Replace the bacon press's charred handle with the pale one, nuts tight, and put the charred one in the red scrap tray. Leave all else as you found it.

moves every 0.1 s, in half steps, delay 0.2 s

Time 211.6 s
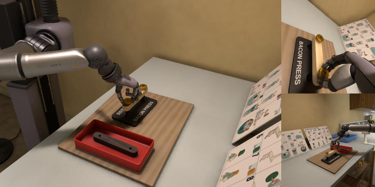C534 R493618419500600500596500526022t512522604i520557605m505557605r492535547e398581402

R499498502498584499500t502514496i499492498m500492497r499501500
R500498503498572499500t502515496i499491498m500491497
R500498503498556499500t502517495i498490498m500490497
R500498503500542500500t502515496i498491498m500491497
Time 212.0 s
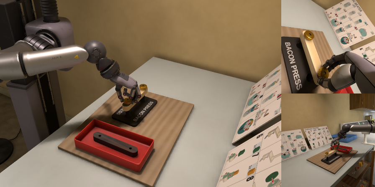C534 R493618419500600500599500487022t512522604i520557605m505557605r491536547e397581402

R499498502500536500500t502511497i499494498m500493497
R499498502500532500500
R499498502500534500500t501512497
R497498503500548500500m500493498e522474508
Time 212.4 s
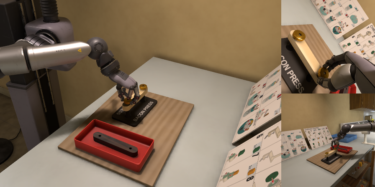C534 R493618419500600500593500464022t513522604i520557605m505557605r491536547e399577403

R499498504500566500500
R499498504500580500500t501513497i498493499
R500498503500586500500t501515496i498492498m500491497
R500498503498590499500t502516495i498490497m500490496
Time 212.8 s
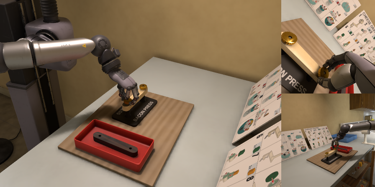C534 R493618419500600500581500441022t513522604i520557605m505557605r491536547e402573404

R500498503498590499500t502517495i499490497e572444536
R500498503498592499500t501511497i499493498m500493497
R500498503500592500500i499494499
R500498503500592500500m499493498
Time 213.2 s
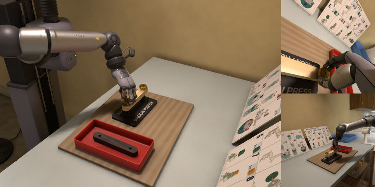C534 R493618419500600500546500411022t513522604i520557605m506557605r491536547e412563409

R499498504498592499500t502512497
R499498504498590499500
R499498504498590499500
R499498504500590500500e562476551
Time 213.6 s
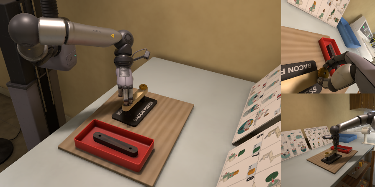C534 R493618419500600500499500400022t512522604i520557605m505557605r491536547e423557415

R499498504500590500500e560468565
R500498503500590500500t502513496i499493498e560464575
R500498503500592500500t502513497e559468580
R500496503500592500500t503512497e557476578
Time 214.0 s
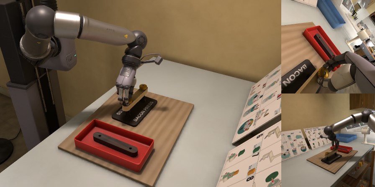C534 R493618419500600500453500412022t512522604i520557605m505557605r491536547e433554423

R500496503500592500500t505514496i498493498m500492497e555484574
R499496502498590499500t506516496i498492498m500491497e553494570
R499496502498586499500t507518495i498491498e548500561
R502496501498564499500t508518495
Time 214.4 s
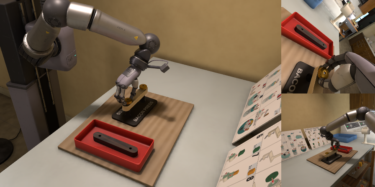C534 R493618419499600501417500444021t509522604i520556605m505556605r491536547e441549435

Rt510518495
R500498500i498490497
hold
R499498502500498500500t512517495
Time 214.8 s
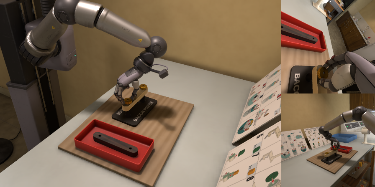C534 R493618419500600500404500473020t508523604i520557605m506555605r491536547e448549442

R500498503500498500500
hold
hold
Rt512518494
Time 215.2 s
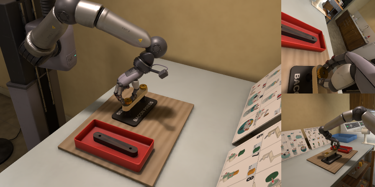C534 R493618419500600500403500474021t509523604i519557605m506555605r491536547e448549442

R500498500
R500498500500508500500e505502504
R501498498500516500500e511504512
R501498498500524500500e516506518
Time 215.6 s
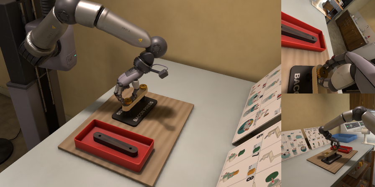C534 R493618419500600500403500474021t510523604i520557605m506555605r491536547e448549443

R501498496500526500500e517506520
hold
R499500502500498500500e498500499
hold
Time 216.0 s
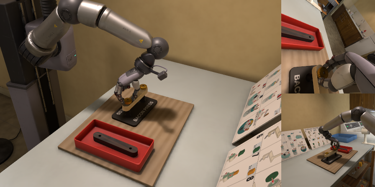C534 R493618419500600500401500485021t511523604i520557605m506556605r491536547e450550445

Rm499490496
hold
hold
R499498502500498500500t505515495i499491497m500493497
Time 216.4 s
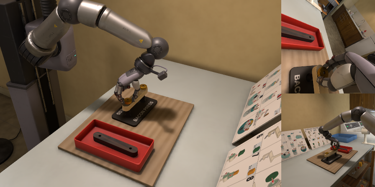C534 R493618419500600500402500483022t514522604i519557605m505556605r491536547e450550445

Rt502506499i499496499m500497499e504496508
R499498502500496500500t500499500i500501500m500501500
R500498503500496500500t500498500i500502500m500502500e506494518
R500490503t501498500i500503500m500503500e503494518
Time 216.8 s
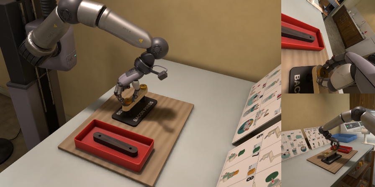C534 R493618419500600500402500481023t514521604i519557605m505556605r491536547e450550445

R500480503t501497500i500504500m500504500e502492523
R499466502500498500500t500491500i500510500m500510500r500499503e498490524
R499452502t499483500i500517500m500517500r500499504e495486522
R497436500500500500500i500513500r500499504e492484522
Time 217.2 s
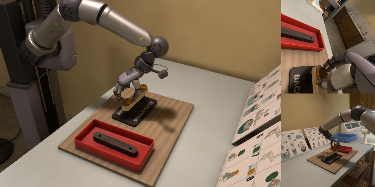C534 R493617419500600500402500480030t515518604i520561605m505560605r491536547e450549448

R491420498500502500500t499491500r501499504e490480525
R479402488r501499504e478472521
R464394478500504500500
R446404465r500500502
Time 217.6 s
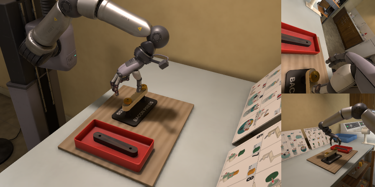C534 R493607419500600500402500480060t513503604i520576605m505575605r491534552e449546451

R435426459500504500500r500500501
R438458462e459472497
R450482469500504500500e475482505
R468496482e488490508
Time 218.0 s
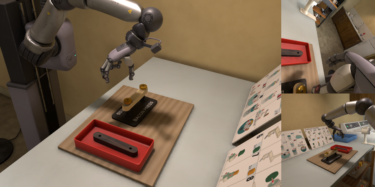C534 R485593413500600500402500481061t513502604i520576605m505576605r492534555e443541452

Re496496507
hold
hold
hold
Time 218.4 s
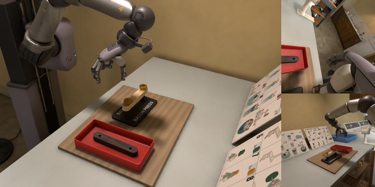C534 R480592410500600500401500483061t513502604i520576605m505576605r492534555e440539453

hold
hold
hold
hold
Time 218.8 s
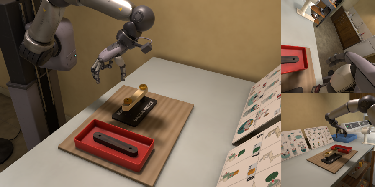C534 R480592410500600500401500483061t513502604i520576605m505576605r492534555e440539453

hold
hold
hold
hold
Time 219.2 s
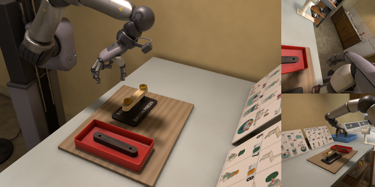C534 R480592410500600500401500483061t513502604i520576605m505576605r492534555e440539453

done
